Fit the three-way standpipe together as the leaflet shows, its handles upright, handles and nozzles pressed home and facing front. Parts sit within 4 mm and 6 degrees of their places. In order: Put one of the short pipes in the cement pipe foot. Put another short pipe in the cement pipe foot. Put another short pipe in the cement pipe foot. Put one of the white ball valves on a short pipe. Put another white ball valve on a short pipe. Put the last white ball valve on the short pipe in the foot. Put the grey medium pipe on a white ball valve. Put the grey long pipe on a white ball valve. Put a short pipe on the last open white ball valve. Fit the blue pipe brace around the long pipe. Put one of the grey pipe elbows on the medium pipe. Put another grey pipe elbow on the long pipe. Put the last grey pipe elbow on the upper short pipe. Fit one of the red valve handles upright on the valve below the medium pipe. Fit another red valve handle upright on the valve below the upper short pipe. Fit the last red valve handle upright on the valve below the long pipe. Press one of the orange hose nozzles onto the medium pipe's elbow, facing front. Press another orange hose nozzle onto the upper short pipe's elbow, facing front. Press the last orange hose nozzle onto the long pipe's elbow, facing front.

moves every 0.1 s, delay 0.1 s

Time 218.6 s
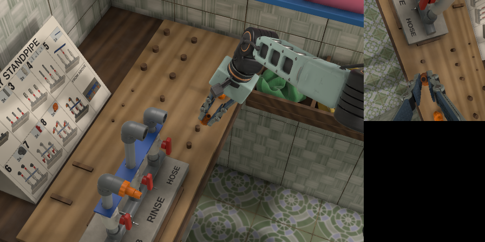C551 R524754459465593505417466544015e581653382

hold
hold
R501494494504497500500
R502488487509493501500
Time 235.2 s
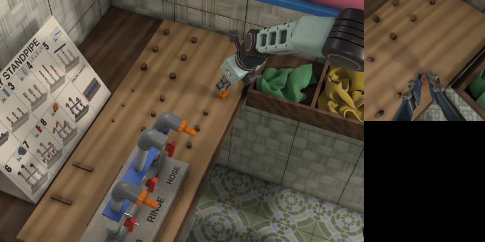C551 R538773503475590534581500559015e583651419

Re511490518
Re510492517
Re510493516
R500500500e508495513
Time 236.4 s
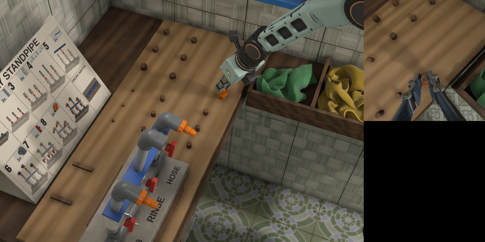C551 R537773503475590535581500559015e595643436

R504473479507494494500e497480463
R505477464514488489500e486485435
R504481455518484485500e482492416
R503482452520482484500e485500409
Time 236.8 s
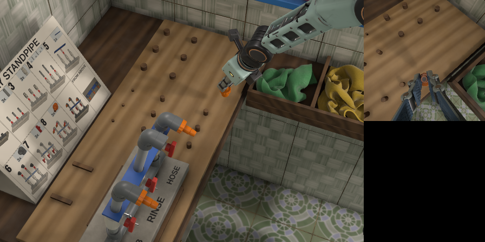C551 R539763494479589541574487566015e594636422

R503482452521482484500e492508408
R501482452521482484500e499515407
R499480451521482484500e506520410
R498480451522482484500e514522415
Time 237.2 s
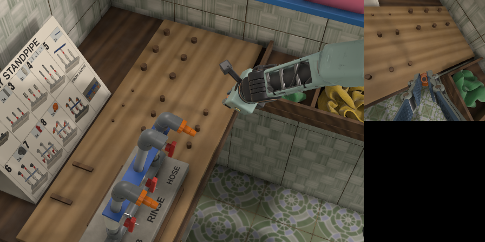C551 R539755473484578560547452574015e590637384

R497479451522481484500e521524423
R496479450522481483500
R496479450522481483500
R495479452521481484500
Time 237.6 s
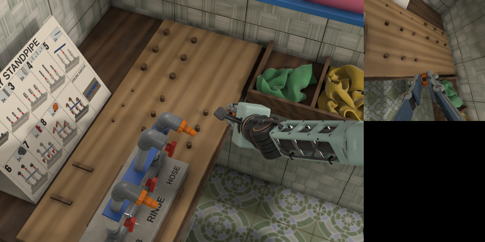C551 R538746452482561577511423563015e598646351

R494479452521481484500
R495480455522481484500
R494480458522480484500
R493480461521481484500
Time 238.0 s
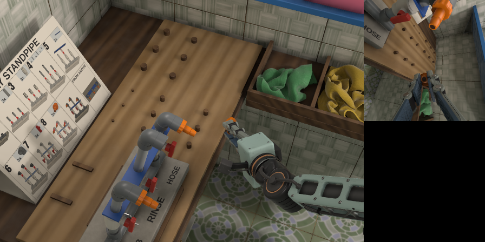C551 R535737431470541586475409535015e612653332

R492481464521481484500e527508481
R493486473517485487500e517502490
R497494486509492494500e508500496
R499499497502498499500
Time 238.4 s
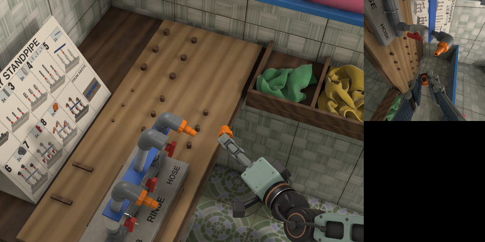C551 R531729416454524585449414496015e623656323

hold
hold
R500500501
Re497495504
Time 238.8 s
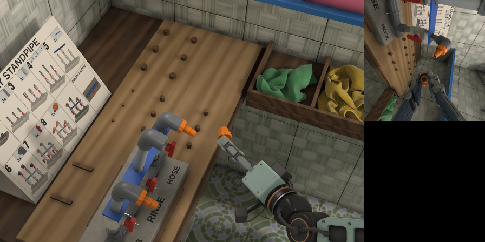C551 R531729416453523585449414495015e623656323

R501500501e489484514
Re483475523
Re481473528
Re480475530
